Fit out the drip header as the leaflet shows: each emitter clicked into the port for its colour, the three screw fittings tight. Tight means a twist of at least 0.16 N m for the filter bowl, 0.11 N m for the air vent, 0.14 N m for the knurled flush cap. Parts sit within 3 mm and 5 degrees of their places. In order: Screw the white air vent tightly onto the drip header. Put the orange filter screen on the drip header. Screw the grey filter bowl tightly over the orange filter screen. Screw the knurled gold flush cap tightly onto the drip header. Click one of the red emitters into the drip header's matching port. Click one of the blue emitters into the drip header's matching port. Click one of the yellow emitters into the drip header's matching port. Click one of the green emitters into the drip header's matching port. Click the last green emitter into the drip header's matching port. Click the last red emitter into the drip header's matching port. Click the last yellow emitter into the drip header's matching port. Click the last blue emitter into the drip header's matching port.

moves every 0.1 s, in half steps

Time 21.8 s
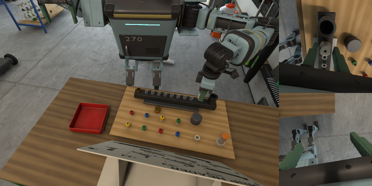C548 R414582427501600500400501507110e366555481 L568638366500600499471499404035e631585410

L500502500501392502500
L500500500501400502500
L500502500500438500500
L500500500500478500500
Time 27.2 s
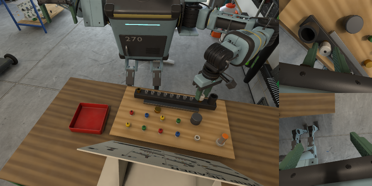C548 R414582427501600500400501507110e366555481 L568639366500600500414500448035e631585410

L500500500501390502500e501496502
L500500500500390500500
L500500500500392500500
L500500500500392500500e501492502
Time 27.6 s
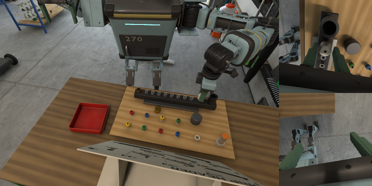C548 R414582427501600500400501507110e366555481 L568639366500600500480500402035e631585410

L500500500500400500500
L500498500500438500500
L500500500500478500500
hold
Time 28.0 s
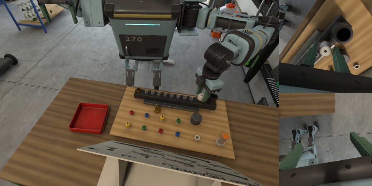C548 R414582427501600500400501507110e366555481 L568639366500600500528500404035e631584410

L500500500500500500465
hold
hold
hold
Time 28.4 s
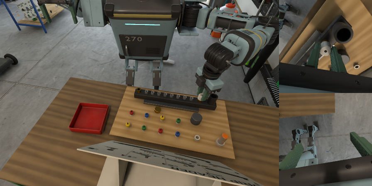C548 R414582427501600500400501507110e366555481 L568639366500600500528500404024e631584410

hold
hold
L500502500500546500500
L500502500500590500500
L500502500500606500500e500500500
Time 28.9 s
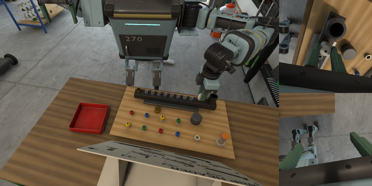C548 R414582428501600500400501507110e366555481 L568639366500600500486500401024e631585410

L500502500500608500500
L500502500500608500500
L499502498500606500500
L499502498499606498500e499500498
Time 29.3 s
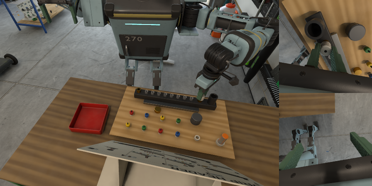C548 R414582428501600500400501507110e366555481 L568639366500600500419500442024e631586410

L499502498497608500500
L499502498500608500500
L499502498500608500500e500498500
L499502498500608500500
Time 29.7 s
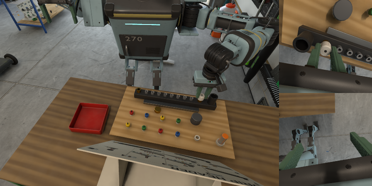C548 R414582428501600500400501507110e366555481 L568639366500600500402500520024e631585410

L499502498500606500500
L498502497498608501500
L498502497498608501500e500500500
L496500498498606501500
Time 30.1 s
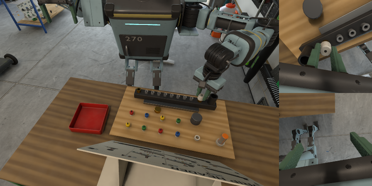C548 R414582428501600500400501507110e366555481 L568639366500600500447500585024e631586410

L496500498500608500500
L496500498498608501500e500502500
L497500500498608501500
L497500500498608501500
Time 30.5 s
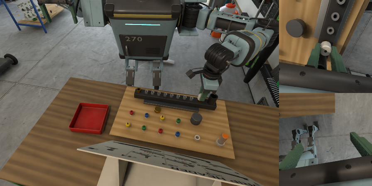C548 R414582427501600500400501507110e366555481 L568639366500600500525500597024e631586410

L497500500500608500500e500498500
L496500501500606500500
L496500501498608501500
L496500501498608501500
